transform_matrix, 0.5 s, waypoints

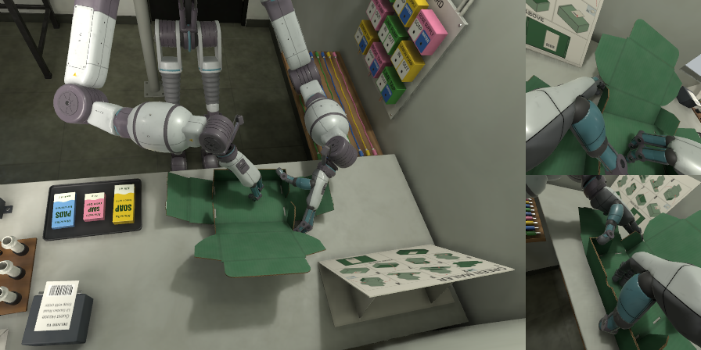R 626 119 32, -18 2 -98, 77 63 -13, 88, tips 22 4 154, 30 113 155, 6 112 155. L 730 226 57, -9 -86 -51, -95 -8 29, 119, tips 21 45 130, 31 -160 130, 5 -160 131. Base. Camera 1132 -72 1005, -46 23 -86, 19 97 16
right matrix: -0.618 0.766 -0.178 0.626 0.776 0.631 0.019 0.119 0.126 -0.126 -0.984 0.032; gripper: 0.088; thumb: 0.022 0.004 0.154; index: 0.030 0.113 0.155; middle: 0.006 0.112 0.155
left matrix: 0.290 -0.953 -0.089 0.730 -0.510 -0.075 -0.857 0.226 0.810 0.294 -0.508 0.057; gripper: 0.119; thumb: 0.021 0.045 0.130; index: 0.031 -0.160 0.130; middle: 0.005 -0.160 0.131
base: 0.000 0.000 0.000

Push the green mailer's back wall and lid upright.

right matrix: -0.623 0.751 -0.219 0.622 0.769 0.639 0.002 0.119 0.142 -0.167 -0.976 0.022; gripper: 0.089; thumb: 0.020 0.005 0.153; middle: 0.008 0.115 0.157
left matrix: 0.315 -0.948 -0.053 0.687 -0.506 -0.120 -0.854 0.222 0.803 0.296 -0.518 0.067; index: 0.031 -0.158 0.131
